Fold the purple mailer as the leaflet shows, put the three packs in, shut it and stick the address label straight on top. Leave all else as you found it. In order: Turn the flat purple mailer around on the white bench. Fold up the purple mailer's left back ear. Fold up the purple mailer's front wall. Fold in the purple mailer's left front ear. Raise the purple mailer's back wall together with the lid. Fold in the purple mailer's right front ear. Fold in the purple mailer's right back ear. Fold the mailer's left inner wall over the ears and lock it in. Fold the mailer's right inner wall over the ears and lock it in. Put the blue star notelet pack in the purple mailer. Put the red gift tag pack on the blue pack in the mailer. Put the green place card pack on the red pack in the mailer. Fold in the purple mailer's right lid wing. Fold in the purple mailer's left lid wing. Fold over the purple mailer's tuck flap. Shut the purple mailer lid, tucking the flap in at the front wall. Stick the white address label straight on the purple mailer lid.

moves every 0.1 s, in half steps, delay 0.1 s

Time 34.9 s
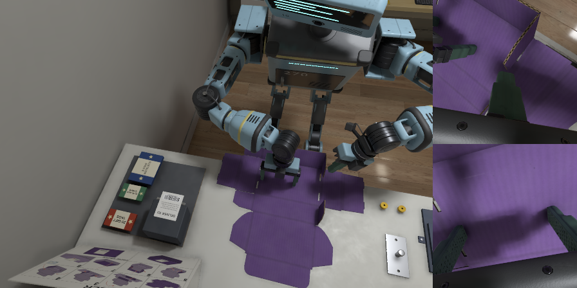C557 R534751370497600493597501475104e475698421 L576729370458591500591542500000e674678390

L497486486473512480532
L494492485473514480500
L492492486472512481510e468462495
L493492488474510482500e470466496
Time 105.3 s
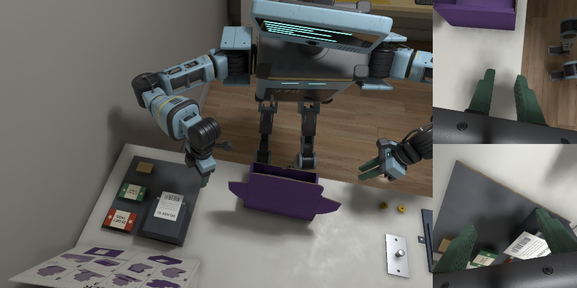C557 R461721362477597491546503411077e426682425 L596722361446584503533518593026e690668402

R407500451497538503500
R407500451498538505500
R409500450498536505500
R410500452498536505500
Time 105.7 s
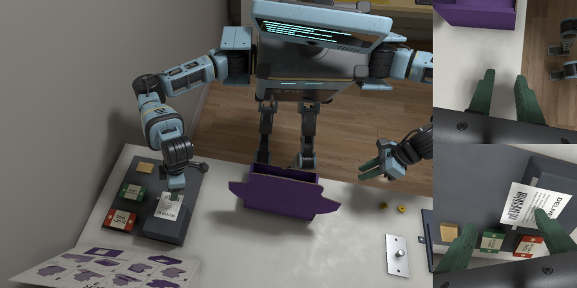C557 R441721352473596497519502402074e427683423 L596722361446584503533518593026e690668402

R409500450497538503500
R412500452497536503500
R414504453498532505500
R421514459498528505500
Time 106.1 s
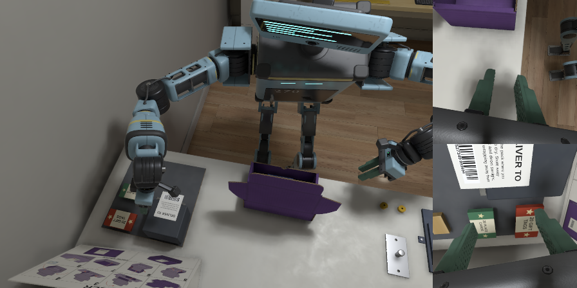C557 R421721342471596504491502400074e432682415 L596722361446584503533518593026e690668402

R425536466497520503500
R433554476499510503500
R452552486
R473536491
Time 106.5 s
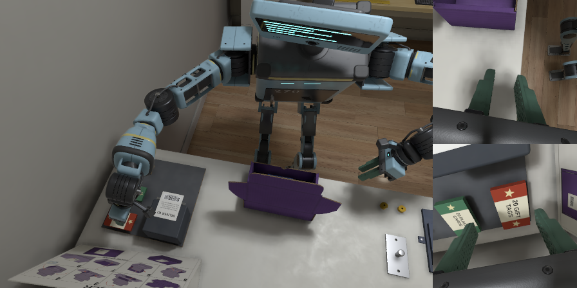C557 R405727335471595508476501403074e440684405 L596722361446584503533518593026e690668402

R491516493
hold
hold
R500500500
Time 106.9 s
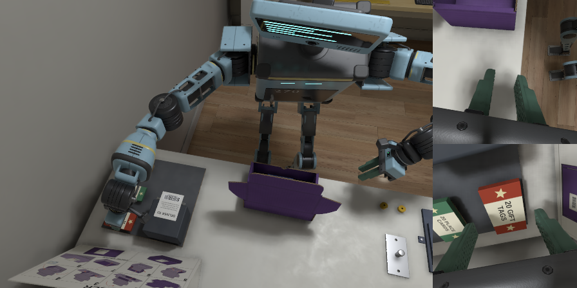C557 R402732334470595508476500403074e443685403 L596722361446584503533518593026e690668402

R498504501
R498518501
R497532499
R497544499
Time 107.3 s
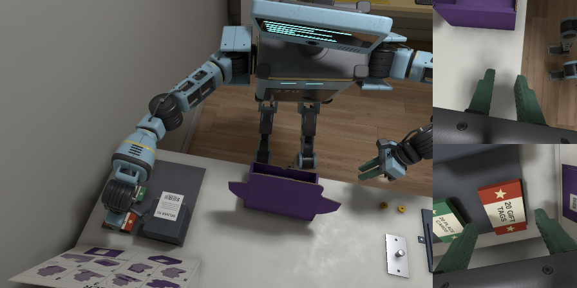C557 R401734334470595508476500403074e443686403 L596722361446584503533518593026e690668402

R497546499
R498540501
R500530500
R500516500
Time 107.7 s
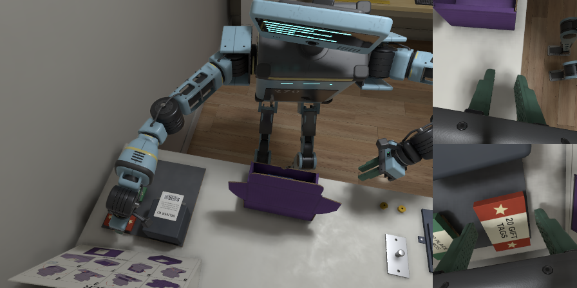C557 R401743334470595508476500403074e443690403 L596722361446584503533518593026e690668402

hold
hold
R500500500500500500496
hold
hold
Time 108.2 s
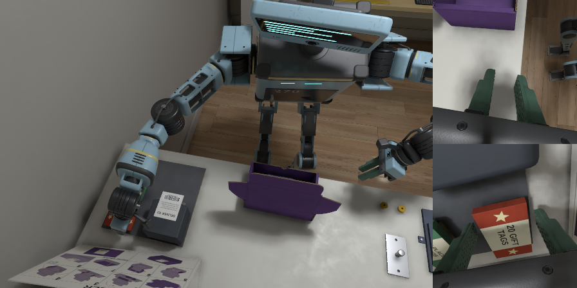C557 R401745334470595508476500403074e443691403 L596722361446584503533518593026e690668402

R502500499500500500496
hold
R500500500500500500496
hold
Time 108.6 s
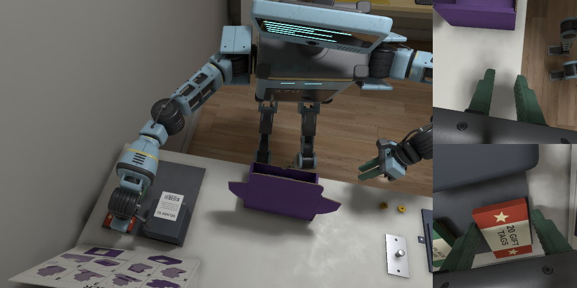C557 R401745334470595508476500403066e443691403 L596722361446584503533518593026e690668402

R500500500500500500496
hold
R500500500500500500496
hold
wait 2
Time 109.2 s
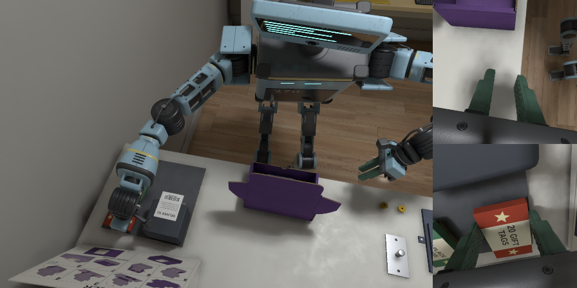C557 R401745334470595508476500403058e443691403 L596722361446584503533518593026e690668402

hold
R500482500
R500462500
R500436500
R503420503
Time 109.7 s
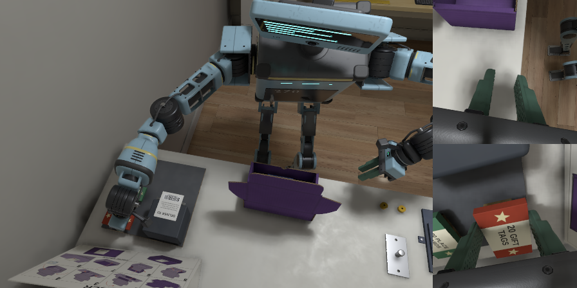C557 R401739334470595508476500403058e443690403 L596722361446584503533518593026e690668402

R519412510500492500500
R537420520500484500500
R555448529500476500500
R566482533500472500500
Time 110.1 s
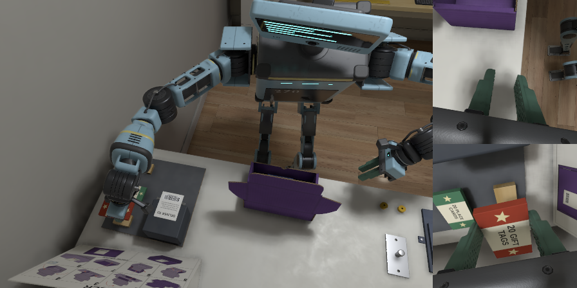C557 R406722337469595505484499401058e438682408 L596722361446584503533518593026e690668402

R573498537500468500500
R581500540501466497500
R589500544501462497500e471502547
R591500545502460499500e477498541
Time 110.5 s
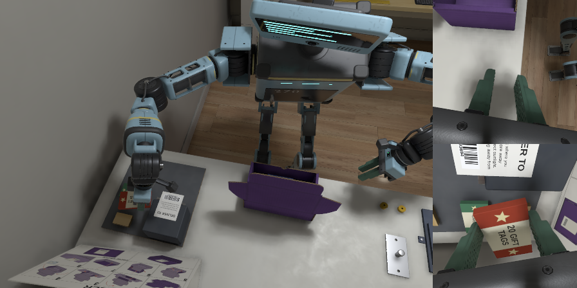C557 R422721345469595497508499400058e429683420 L596722361446584503533518593026e690668402

R592500547502460499500e480500539
R591502545501462497500e485502529
R591502545501462497500e491500521
R592502547502460499500
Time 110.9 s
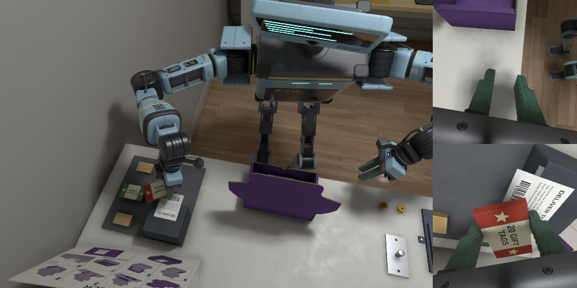C557 R441721354471595488537500407058e424683428 L596723361446584503533518593026e690668402

R591498545500460500500
R592502547502460499500
R591502545501462497500
R593500544501462497500
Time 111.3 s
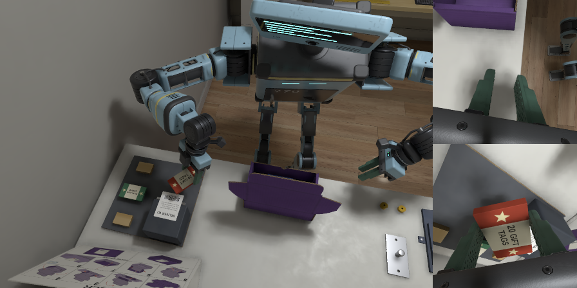C557 R461721364475595481562500421058e423683431 L596722361446584503533518593026e690668402

R597502543502460499500
R604502538502460499500e517490464
R608504526502464499500e527484447
R612504508499468498500
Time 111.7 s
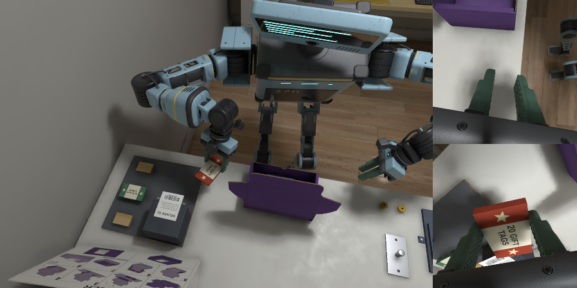C557 R482721372482595475582500442058e425682426 L596722361446584503533518593026e690669402

R612508493499474498500
R613510482502478499500
R612510475502478499500
R612510474499478498500
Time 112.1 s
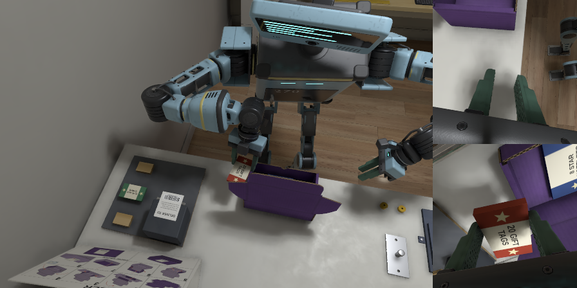C557 R506723370487595472591501459058e437681409 L596722361446584503533518593026e690668402

R610514474499480498500e581498432
R608520475499482498500
R590538477500484500500
R556566484500490500500
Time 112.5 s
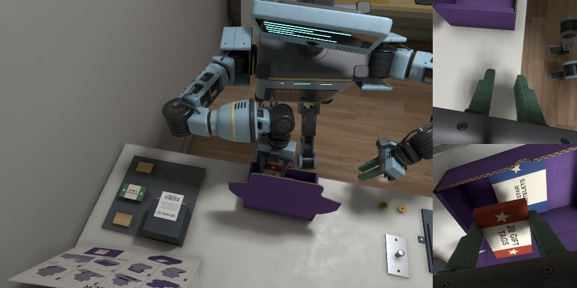C557 R529727365491595471596500472058e456681393 L596722361446584503533518593026e690669402

R524578489499496498500
R505566496
R499548498
R500536500
